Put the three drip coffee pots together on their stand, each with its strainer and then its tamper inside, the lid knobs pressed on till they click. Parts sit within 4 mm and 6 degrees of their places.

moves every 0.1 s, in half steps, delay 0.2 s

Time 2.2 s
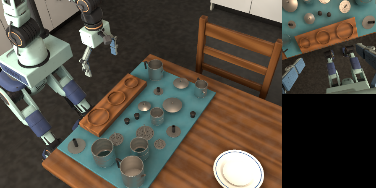C547 R447703484499600500440500420138e375605525

hold
R500496500
R500486500e500486500
R500472500e500470500
R500460500e500460500
R500450500e499458501
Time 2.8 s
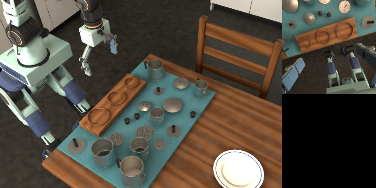C547 R447701484499600500440500420138e374604525

R500450500e499458501
R500456500e500458500
R500458500e500458500
R500458500e500458500
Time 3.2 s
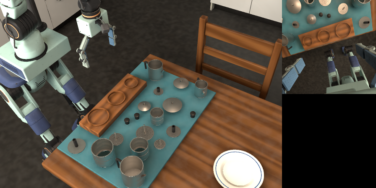C547 R447690484499600500439500420138e374595525

R500460500e501458499
R500458500e500458500
R500458500e500458500
R500460500e501458499
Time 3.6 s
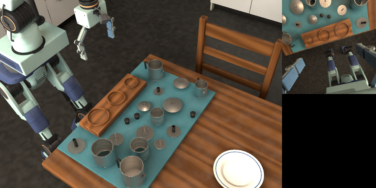C547 R447681484499600500440500420138e374586525

R500464500e501458499
R500470500e504460498
R500482500e504472498
hold
